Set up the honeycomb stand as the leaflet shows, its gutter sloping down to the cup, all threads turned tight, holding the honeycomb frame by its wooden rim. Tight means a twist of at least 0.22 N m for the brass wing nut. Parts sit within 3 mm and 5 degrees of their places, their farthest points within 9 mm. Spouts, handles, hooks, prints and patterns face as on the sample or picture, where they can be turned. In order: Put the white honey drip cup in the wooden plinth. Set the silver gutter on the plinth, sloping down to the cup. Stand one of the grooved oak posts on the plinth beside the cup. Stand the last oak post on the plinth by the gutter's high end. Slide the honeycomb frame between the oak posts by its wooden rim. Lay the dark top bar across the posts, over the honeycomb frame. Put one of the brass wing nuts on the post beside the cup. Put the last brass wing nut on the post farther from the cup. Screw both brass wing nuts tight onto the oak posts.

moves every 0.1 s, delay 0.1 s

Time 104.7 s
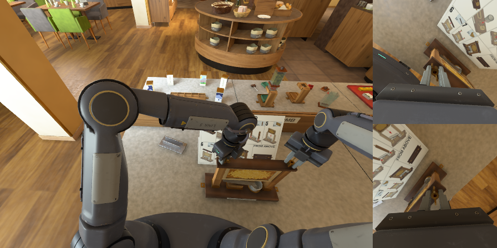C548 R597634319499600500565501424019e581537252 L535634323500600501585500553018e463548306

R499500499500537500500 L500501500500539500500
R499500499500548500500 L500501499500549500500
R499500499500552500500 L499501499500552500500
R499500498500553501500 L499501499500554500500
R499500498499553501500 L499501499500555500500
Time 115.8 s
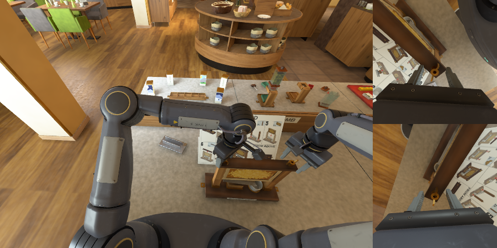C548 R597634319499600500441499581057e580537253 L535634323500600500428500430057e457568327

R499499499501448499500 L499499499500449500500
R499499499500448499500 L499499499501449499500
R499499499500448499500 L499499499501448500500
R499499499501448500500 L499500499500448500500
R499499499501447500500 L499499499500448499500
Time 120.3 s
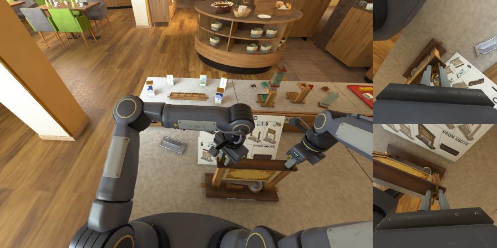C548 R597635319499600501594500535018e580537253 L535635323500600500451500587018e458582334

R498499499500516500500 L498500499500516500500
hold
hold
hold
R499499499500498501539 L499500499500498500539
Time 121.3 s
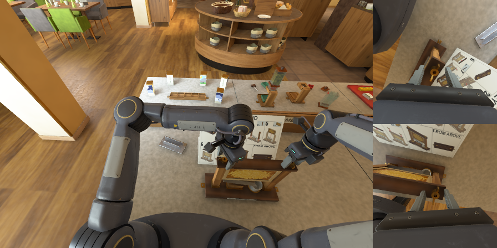C548 R597635319499600500597501524053e580537253 L535635323500600501461499592057e458583335

R499499499500465500500 L499499499500463500500
R499499499501455500500 L499499500500452500500
R499499499501450500500 L499499499500447499500
R499499499500450500500 L499499499500448499500e498489495
R499500499500450499500 L499499499500448500500
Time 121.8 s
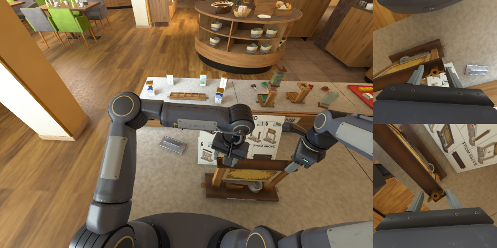C548 R597635319499600500554500584057e580537253 L535635323500600501407500536057e457577332

R499500499501450499500 L499500499500447500500
R499499499501451500500 L499500499500447500500
R499498499500450500500 L499499499500447499500
R499499499500449500500 L499499499500446499500
R499499499501449500500 L498499499500447500500
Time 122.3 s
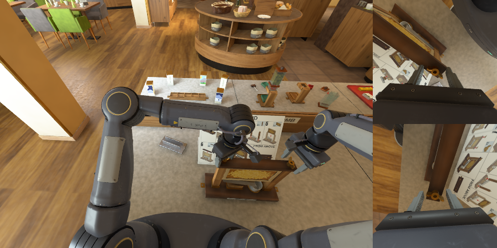C548 R597635319499600500463499593057e580537253 L535635323500600500419500441057e457570328

R499499499501449500500 L499499499500446500500
R499499499500450499500 L500499499501447500500
R499499499500449499500 L499499499501446500500e502489490
R499499499501449500500 L499499499500447499500
R499499499501449500500 L498499499500447499500
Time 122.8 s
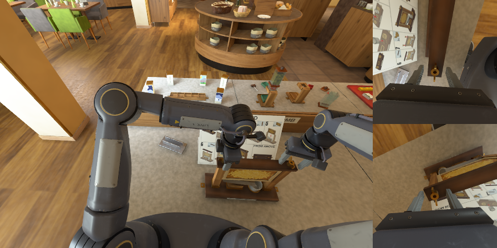C548 R597635319499600500403499523057e580537253 L535635323500600501507501400057e458562322

R499499499501450499500 L499499499500447500500
R499500499500450499500 L499499499500447500500
R499499499500450500500 L499499499500447500500
R499499499500450500500 L499499499500448500500
R499499499501450500500 L499499499500448500500
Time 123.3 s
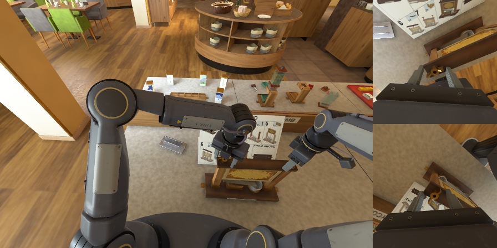C548 R597635319499600500425499434057e580537253 L535635323500600500588500452057e460555315

R499499499501449500500 L499499499501446500500
R499499499501450499500 L499500499501447500500
R499499499501450499500 L499500499500447500500
R499499499501450500500 L498499499500447500500
R499499500500450500500 L499499499500447499500
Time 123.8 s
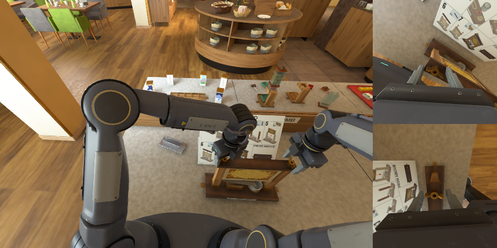C548 R597635319499600501511501401057e580537253 L535635323500600500587500549057e463549308

R499499499500452499460 L499499499500449499460e502497495
R498499499501460499460 L499499499500458500460
R498499499501471500460 L498500499500470500460
L499499499500486500500
R499499499500501500460 L499499499500501500460
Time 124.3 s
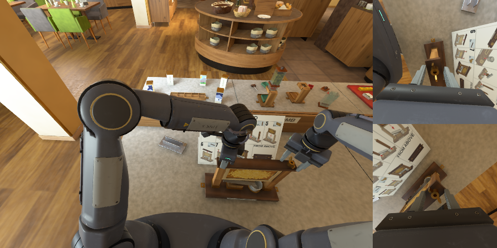C548 R597635319499600501573501432041e580537253 L535635323500600500530500595039e465547303

R499499499500513500466 L499500499500514500469
R499499499500523500500 L499500499500524500500
R499499499500536500500 L499500499500538500500
R499499499500546500500 L499500499500549500500
R499499499499550500500 L498500499500553500500
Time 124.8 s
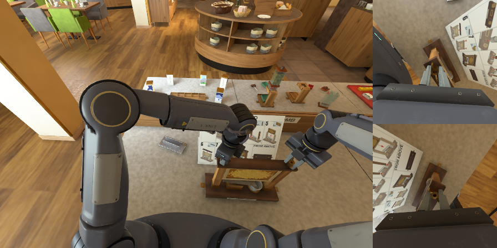C548 R597635319499600501538501408018e580537253 L535635323500600500569500573018e464548306

R499499499499551501500 L498500499500554500500
R499499499500551501500 L499500499500553500500
R499499499499551500500 L499500499500553500500
R499499499499550500500 L499500499500553500500
R499499499499551500500 L499500499500555500500
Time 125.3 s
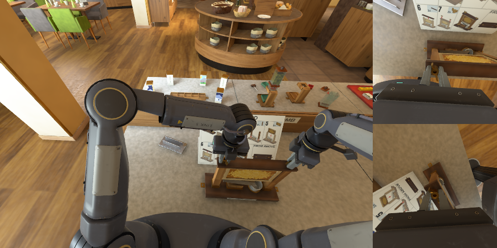C548 R597635319499600501446500416018e580537253 L535635323500600500598500480018e461554313

R499499498499551500500 L499500499500554500500
R498499498499551501500 L499500499500554500500
R498499498500551501500 L499500499500553500500
R498499499500552501500 L499500499500554500500
R498499499499550501500 L499500499500553500500
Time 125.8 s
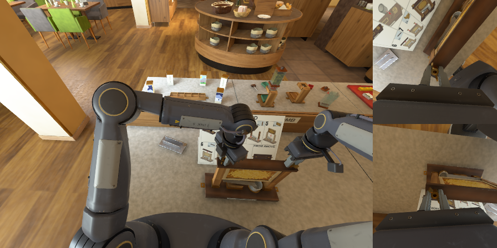C548 R597635319500600501400500497018e580537253 L535635323500600500534500406018e458560320

R498500499499550501500 L499500499500553500500
R498500499500551501500 L498500499500553500500
R499500499500551501500 L498500499500553500500e498517513
R499499499500551501500 L499500499500554500500
R499499499499550501500 L499500499500553500500
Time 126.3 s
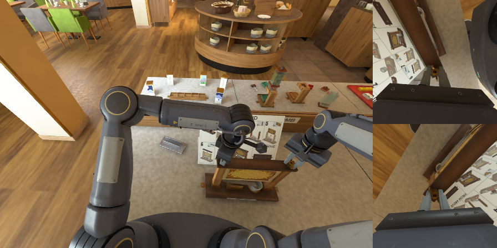C548 R597635319499600501440499580018e580537253 L535635323500600500438500421018e457569327

R498499499499551500500 L499500499500553500500
R498499499500551500500 L499500499500553500500
R499499499500551500500 L499500499500555500500
R499499499500551500500 L499500499500555500500
R499499499500550500500 L499500499500553500500e502517508
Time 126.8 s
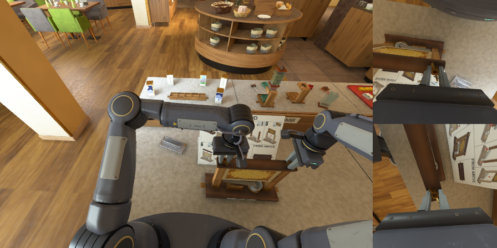C548 R597635319499600500531500595018e580537253 L535635323500600500401500511018e457577332

R499499499500552500500 L499500499500554500500
R499499499499552501500 L499500499500554500500
R498499499499550501500 L498500499500552500500
R498499499500539500500 L498500499500542500500
R499499499500528500500 L499500499500530500500e503509503
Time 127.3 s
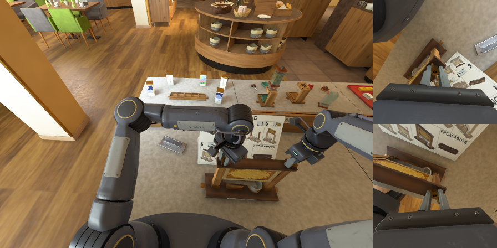C548 R597635319499600500595500531018e580537253 L535635323500600500454500589018e458584335

R499499499500516501500 L499500499500516501500
hold
L498500499500501500500
hold
hold
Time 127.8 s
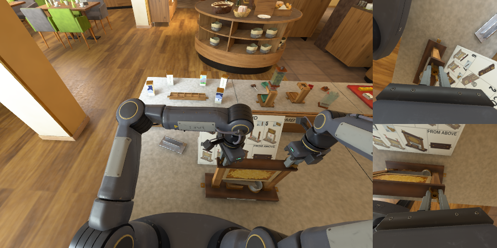C548 R597635319499600501599501511018e580537253 L535635323500600500474500597018e458586336

R498499499500498500539 L499500499500498500539
R498499499500496500500 L499500499500496500500
R498499499500496500500 L499500499500496500500
R499499499500495501500 L499500499500495500500
R499499499500486501500 L499500499500487500500
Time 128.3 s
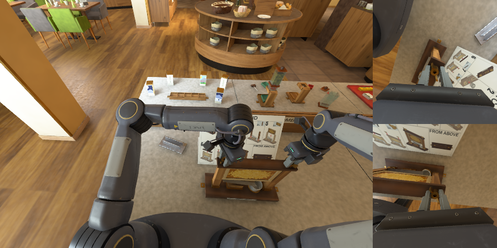C548 R597635319500600500599500516028e580537253 L535635323500600500469500595032e458586336

R499499499500476500500 L499499498500476500500
R499499499501463500500 L499499498500463500500e500493497
R499499499501453500500 L499499499500453500500
R499499499501448500500 L499499499501448500500
R499499499500447499500 L499499499500447500500
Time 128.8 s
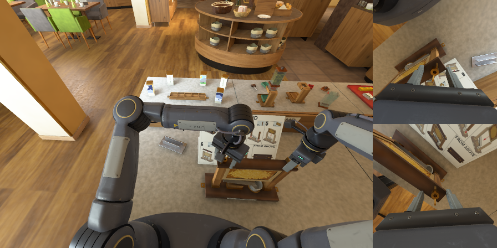C548 R597635319499600501570501572057e580537253 L535635323500600500419500559057e458582334

R499499499501446499500 L499499499500447500500e498488495
R499500499501447500500 L499499499500448500500
R499500499500446500500 L499500499500447499500
R499499499500446500500 L499499499500447499500
R499498499501448500500 L498499499500449500500
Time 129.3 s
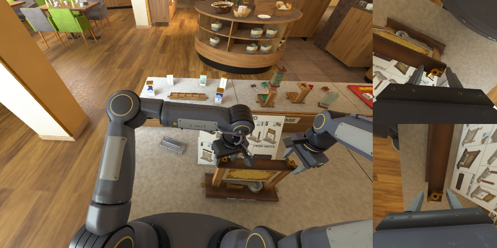C548 R597635319499600500476500597057e580537253 L535635323500600500407500463057e457575331

R499499499501448499500 L499499499500448500500
R499499499501448499500 L499499499501448500500e501488492
R499499499500447500500 L499499499500448500500
R499499499500447500500 L499499499500448499500
R499499499501448499500 L499499499500448500500
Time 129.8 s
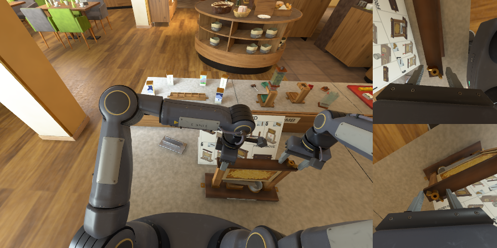C548 R597635319499600500405499531057e580537253 L535635323500600500481500402057e458567326

R499499499501448499500 L499499499500448500500
R499499499500446500500 L499499499501447500500
R499499499500446500500 L498500499500447500500
R499499499501448500460 L499499499500449499460
R499499499501459499460 L499499499501460500460
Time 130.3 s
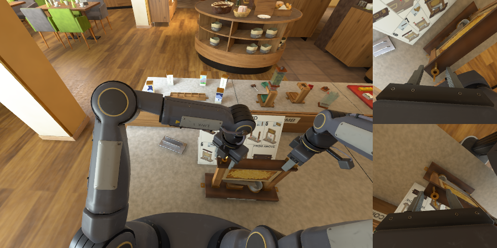C548 R597635319499600500422499437057e580537253 L535635323500600500571500430057e459559319

R499499499501470499460 L499499499500471500460
R499499499500486500460
R498499499500501500467 L498499500500501500500
R498500499500514500500 L498500499500513500460
R499500499500525500500 L499500499500524500469
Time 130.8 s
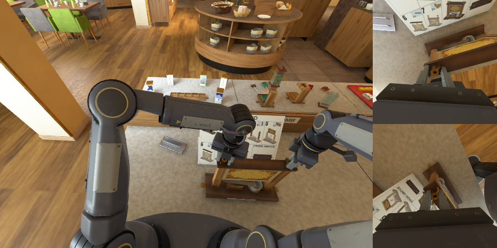C548 R597635319499600500445500416018e580537253 L535635323500600500589500454024e460556316

R499500499500538500500 L499500499500537500500
R499500499499548500500 L499500499500548500500
R499500499499553500500 L499500499500553500500
R499500498499553501500 L499500499500553500500
R498500498499554501500 L499500499500553500500e497517514
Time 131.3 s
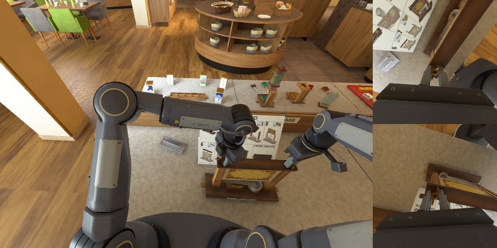C548 R597635319500600501402500482018e580537253 L535635323500600500529500404018e458561321

R498500499499555501500 L499500499500554500500
R498500499499554501500 L499500499500554500500
R498500499500554501500 L499500499500553500500
R498500499500554501500 L499500499500553500500
R499500499500554501500 L499500499500553500500
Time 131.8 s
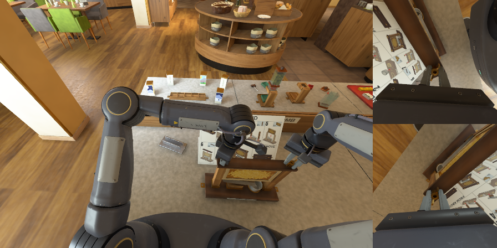C548 R597635319500600501434499575018e580537253 L535635323500600500434500425018e457570328

R499500499500554501500 L499500499500553500500
R498500499500555501500 L499500499500554500500
R498500499500554501500 L498500499500553500500e500518509
R498500499500555501500 L498500499500554500500
R499500499500555501500 L499500499500554500500
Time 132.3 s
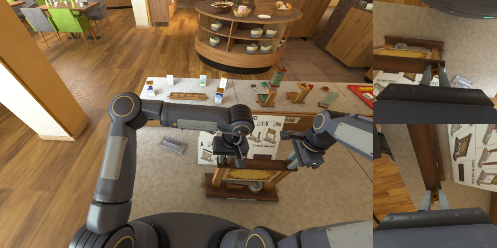C548 R597635319500600501529500596018e580537253 L535635323500600501401500515018e457577332

R499500499500554501500 L499500499500554500500
R499500498499554501500 L499500499500554500500
R498500498499553501500 L499500499500552500500
R498500498499542501500 L499500499500541500500e503513505
R498500499499530501500 L499500499500530500500
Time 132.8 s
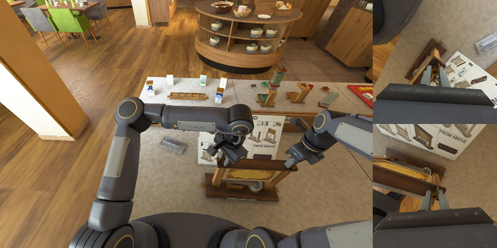C548 R597635319500600501596500528018e580537253 L535635323500600500458500591018e458584335

R498500499500517501500 L499500499500517500500
hold
hold
hold
R498500499500498501539 L499500499500498500539
R498500499500496501500 L499500499500496500500
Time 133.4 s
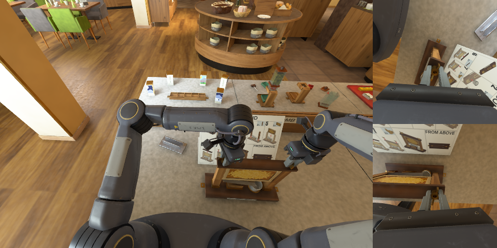C548 R597635319500600501600500507018e580537253 L535635323500600500478500598018e459587336

R498500499500495501500 L499500499500496500500
R499499499500494500500 L499500499500495500500
R499498499500486500500 L499499499500487500500
R499499499500476500500 L499499499500476500500
R499499499500463500500 L499499499500462500500
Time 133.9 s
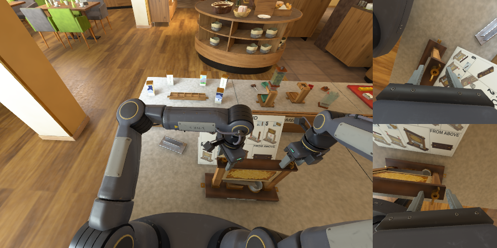C548 R597635319499600500598501520057e580537253 L535635323500600500466500594057e459586336

R499499499501452500500 L499499499500452500500e498490496
R499499499501447500500 L499499499501448500500
R499499499501446500500 L498499499501447500500
R499499499500448499500 L498499499500447499500
R499499499501446499500 L499499499500445499500e498489495
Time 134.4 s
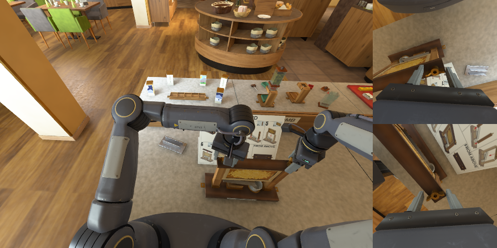C548 R597635319499600501548500588057e580537253 L535635323500600501406499535057e458579333

R499499499501447500500 L499499499500447500500
R499499499500449500460 L499499499500450500460
R499499499500457500460 L499499499500457500460
R499499499500470500460 L499500499500470499460
L499500499500487499460
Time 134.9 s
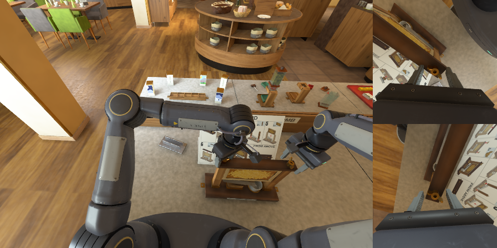C548 R597635319499600500457499590057e580537253 L535635323500600500417500444051e457573329

R499499499500500499460 L499499499500499500463
R499499499500509499463 L499499499500506500500
R499499499500514500500 L499499499500509500500
R499499499500515500500 L499499499500510500500
R498499499500514500500 L499499499500509500500
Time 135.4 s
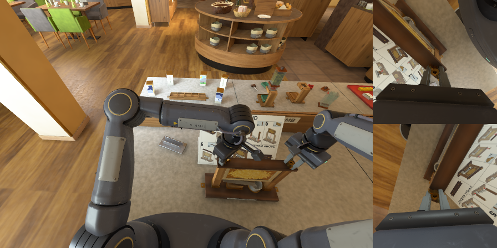C548 R597635319499600500457500590019e580537253 L535635323500600500420500440019e457572329

R498499499500509500500
L499499499500502500500
R498499499500501500500
hold
hold
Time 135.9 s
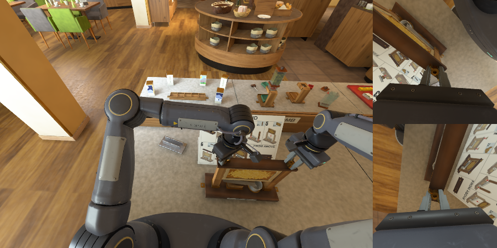C548 R597635319499600500469500595019e580537253 L535635323500600500415500447019e457573330

L499499499500503500500
L499499499500507500500
L499499499500511500500
L499499499500514500500
L499499499500516500500
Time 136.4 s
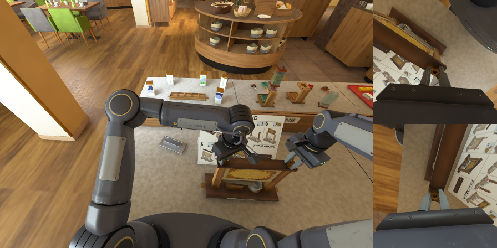C548 R597635319499600500470500595019e580537254 L535635323500600500409500458019e457574330

L499499499500516500500
L499499499500515500500
L499499499500516500500
L499499499500516500500
R499499499 L499499499500500500500
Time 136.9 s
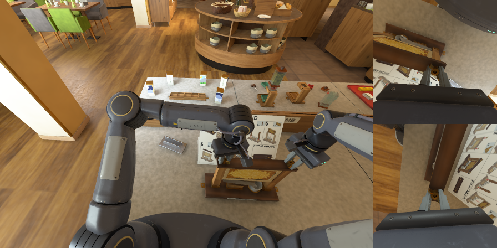C548 R597635319499600500470500595019e580537254 L535635323500600500401500485019e457576331

hold
hold
hold
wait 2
R499499499500503500500
R499499499500507500500
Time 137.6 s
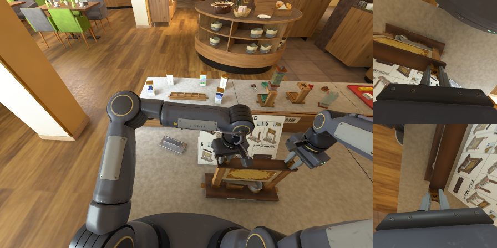C548 R597635319499600500470500595019e580537254 L535635323500600500401500483018e457576331

R499499499500511500500
R499499499500515500500
R499499499500516500500
R499499499500515500500
R499499499500512500500
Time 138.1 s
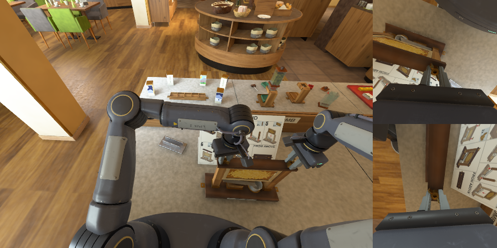C548 R597635319499600500493500600019e580537254 L535635323500600500401500483018e457576331

R499499499500508500500
R499499499500499500500
hold
hold
hold
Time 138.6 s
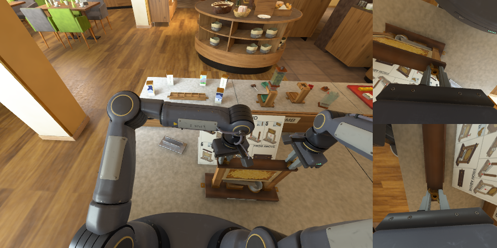C548 R597635319499600500498500600018e580537254 L535635323500600500402500483018e457576331

hold
R499499499500505500500 L499499499500506500500
R498499499500511500500 L499499499500511500500
R498499499500514500500 L499499499500514500500
R498499499500514500500 L498499499500514500500
R498499498500510500500 L498499499500510500500
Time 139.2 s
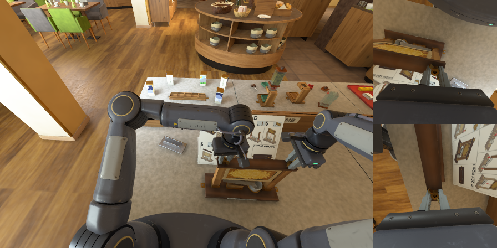C548 R597635319499600500512500599019e580537254 L535635323500600500400500497019e457576332

hold
hold
R498499499500502500517 L499499499500502500517
hold
hold
hold
